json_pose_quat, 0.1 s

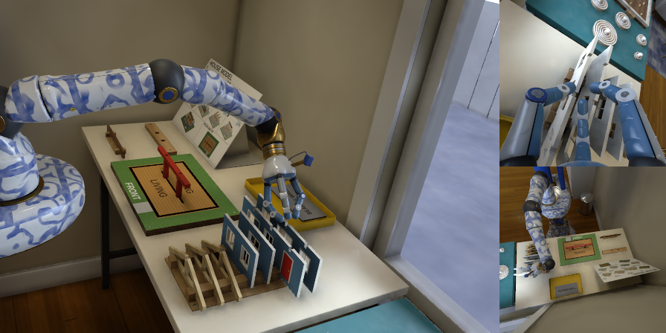R 673 -193 122, -6 -70 -71, -100 4 4, 25, tips 0 -21 146, 18 10 147, -17 10 146. Base. Camera 43 -1010 764, 47 76 -46, 88 -46 13
{"arm": {"position": [0.673, -0.193, 0.122], "rotation": [0.288, 0.647, -0.660, 0.251], "gripper": 0.025, "thumb": [0.000, -0.021, 0.146], "index": [0.018, 0.010, 0.147], "middle": [-0.017, 0.010, 0.146]}, "base": [0.000, 0.000, 0.000]}

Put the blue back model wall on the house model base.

{"arm": {"position": [0.674, -0.193, 0.101], "rotation": [0.291, 0.645, -0.659, 0.255], "gripper": 0.024, "thumb": [0.000, -0.019, 0.146], "index": [0.016, 0.009, 0.147], "middle": [-0.016, 0.010, 0.146]}}
